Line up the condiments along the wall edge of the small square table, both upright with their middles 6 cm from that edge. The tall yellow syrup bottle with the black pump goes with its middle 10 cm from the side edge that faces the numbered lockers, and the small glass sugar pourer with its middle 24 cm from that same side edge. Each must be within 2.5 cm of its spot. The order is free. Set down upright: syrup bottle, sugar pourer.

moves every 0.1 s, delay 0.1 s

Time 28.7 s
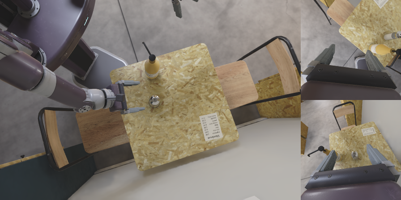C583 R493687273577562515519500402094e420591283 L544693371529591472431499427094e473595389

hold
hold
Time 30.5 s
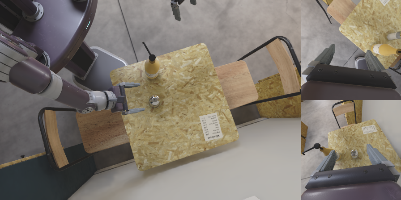C583 R493696273577561515520500402094e420599282 L543702372529591472432500427094e473603390

R499520500e501521500 L499520500e501520500
R498519501e500520500 L498519500e500520500
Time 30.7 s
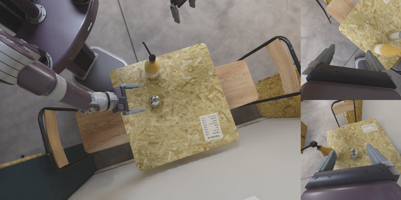C583 R493701273577561515520500402094e421604282 L543707372529591472432500427094e473608390

R498518501e500519501 L499517500e499520500
R499519500e500520501 L499518500e500520500
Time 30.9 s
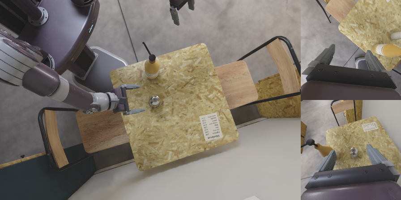C583 R493706273577561515520500402094e421608282 L543711372529591472432500427094e473612390

R499520500e501520500 L499520500e500520500
R499519500e500520500 L499520500e500520500
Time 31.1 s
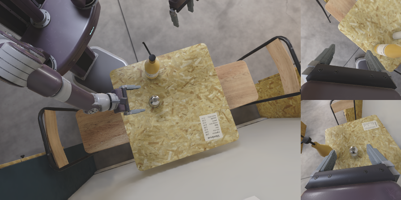C583 R493710273577561515520500402094e421612282 L543716372529591472432500427094e473617390

R499519500e500520500 L499519500e500520500
R499519500e500520500 L498518501e500520500
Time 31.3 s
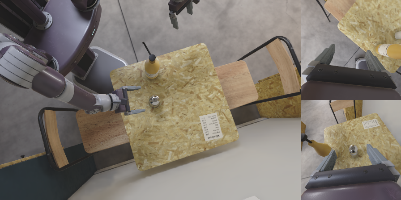C583 R493714273577561515520500402094e421617282 L544720372530591472432500427094e473621390

R499519500e500520500 L499519501e500520500
R499518500e500519501 L499518500e500520500
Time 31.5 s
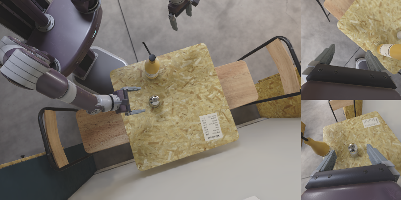C583 R493719273577561515520500402094e421621282 L543725372529591472432500427094e473626390

R499519500e500519500 L499518500e500520499
R499519500e500519500 L499518500e500520499
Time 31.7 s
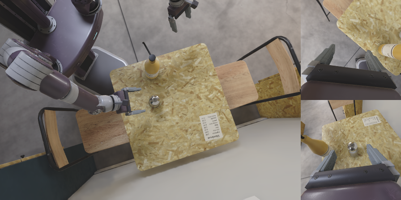C583 R493723273577561515519500402094e421626282 L543729372529591472432500427094e473630390

R499520500e500520500 L499520500e501521500
R499518500e500519501 L499519500e500520500
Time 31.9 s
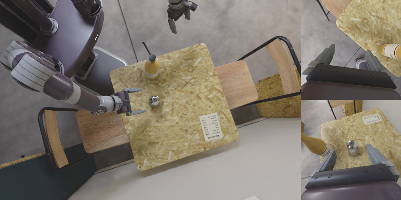C583 R493728273577561515520500402094e421630282 L543733372529591472432500427094e473635390

R499519500e500520500 L499519500e500520500
R498519500e500520500 L499519500e500520500
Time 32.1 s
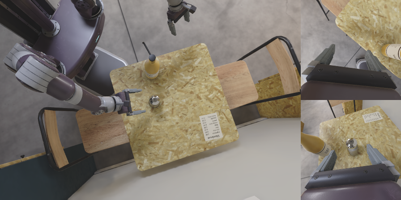C583 R493732273577561515519500402094e421635282 L543738372529591472432500427094e473639390

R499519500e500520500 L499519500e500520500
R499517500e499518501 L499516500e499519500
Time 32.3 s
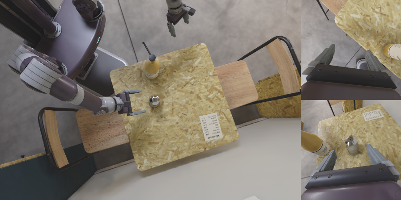C583 R493736273577561515520500402094e421639282 L543742372529591472432500427094e473643390

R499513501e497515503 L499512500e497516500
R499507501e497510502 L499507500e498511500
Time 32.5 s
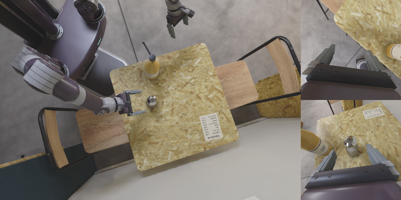C583 R493740273577562515519500402094e421643282 L543746372529591472432500427094e473648390

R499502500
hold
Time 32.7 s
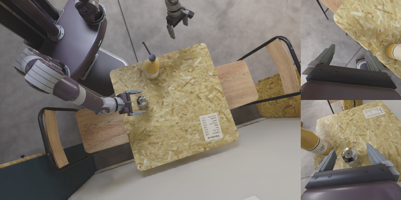C583 R493741273577561515520500402094e420646283 L543747372529591472432500427094e472650390

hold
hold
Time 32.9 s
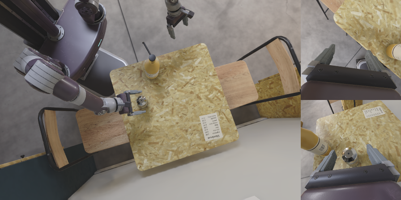C583 R493741273577561515520500402094e420646283 L543747372529591472432500427094e472650390

hold
R499506503
R499514505
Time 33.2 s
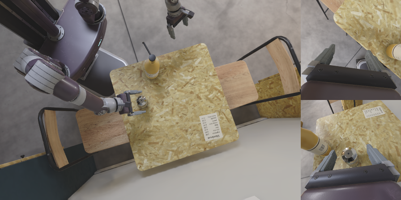C583 R493741273577561515520500402094e420646283 L543747372529591472432500427094e472650390

R501520505
R504523504
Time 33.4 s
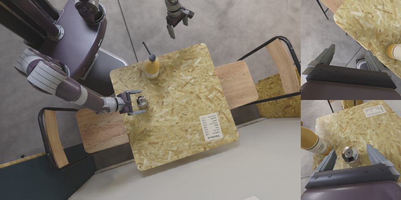C583 R493745274577561515519500402094e422648282 L543747372529591472432500427094e472650390

R505522503
R505519502
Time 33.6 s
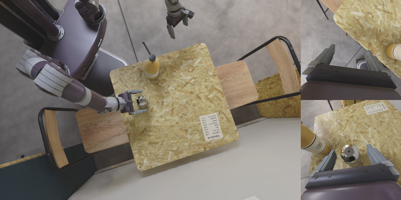C583 R494750275577561516520500402094e425651281 L543747372529591472432500427094e472650390

R504516501
R503512501
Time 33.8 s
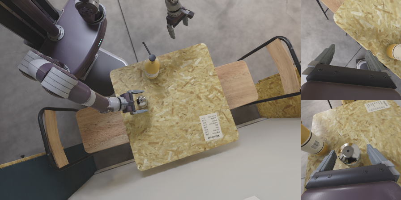C583 R496754275577561516520500402094e428655280 L543747372529591472432500427094e472650390

R501506501
hold
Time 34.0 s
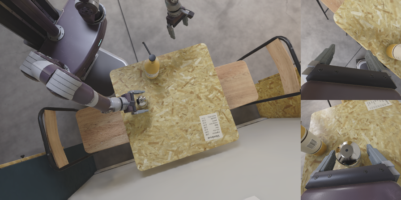C583 R497757276577561516520500402094e430657279 L543747372529591472432500427094e472650390

hold
hold
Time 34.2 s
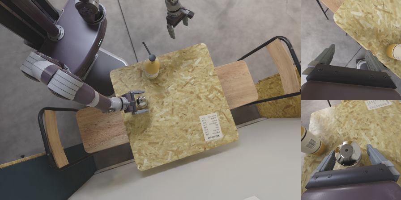C583 R497758276577561516520500402094e430658279 L543747372529591472432500427094e472650390

R499500500500500500460
R500500500500500500460
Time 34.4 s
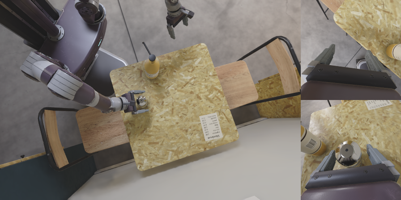C583 R497758276577561516520500402094e430658279 L543747372529591472432500427094e472650390

R499499500500500500460
R499499500500500500460
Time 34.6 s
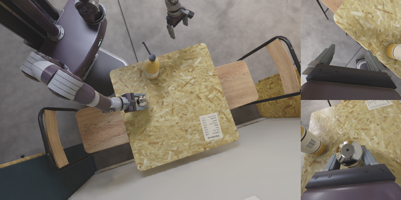C583 R497758276577561516520500402060e431658279 L543747372529591472432500427094e472650390

R499499500500500500490
R499499500500500500490
R499495500500500500490
R499488500
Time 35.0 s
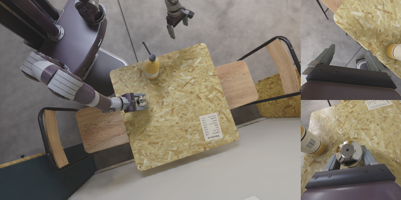C583 R497758276577561515520500402060e431658279 L543747372529591472432500427094e472650390

R500481500
R499476500
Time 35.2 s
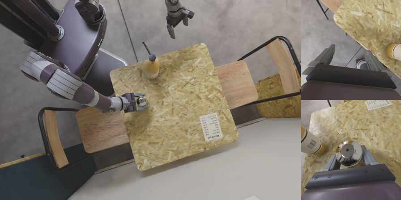C583 R497756276577562515520500402060e430656280 L543747372529591472432500427094e472650390

R499477500
R499484500
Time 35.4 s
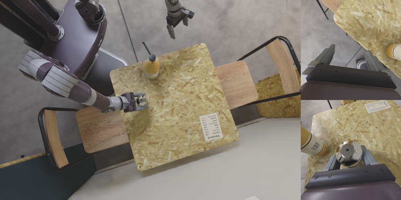C583 R497751276577562515520500402060e427653281 L543747372529591472432500427094e472650390

R500491500
hold
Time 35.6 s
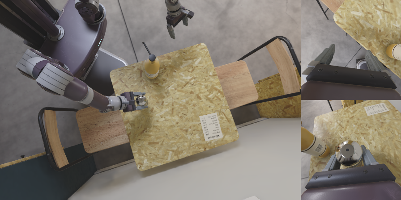C583 R497748276577562515520500402060e425650282 L543747372529591472432500427094e472650390

hold
hold
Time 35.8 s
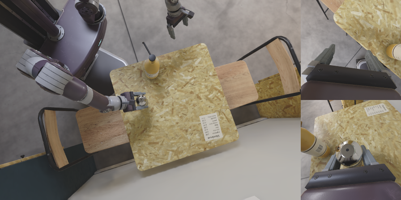C583 R497747276577562515520500402060e425650283 L543747372529591472432500427094e472650390

R504498494500502500500
R511498488500503500500
